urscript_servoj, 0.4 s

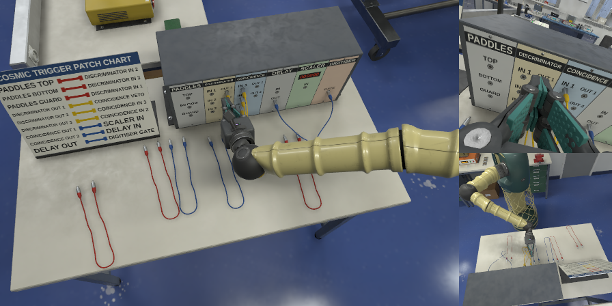R joints 118 43 40 96 26 60 114, 974 -426 217, 83 -43 -34, -46 -89 0, 0. Torso joints 679. Camera 594 -68 989, 31 -31 -90, -67 -74 2
servoj([2.0617, 0.7574, 0.6953, 1.6811, 0.4555, 1.0466, 1.9938])
rq_move(255)
set_torso([0.679])

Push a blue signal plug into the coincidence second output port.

servoj([1.9219, 0.7065, 0.7092, 1.6283, 0.3510, 1.0438, 2.0974])
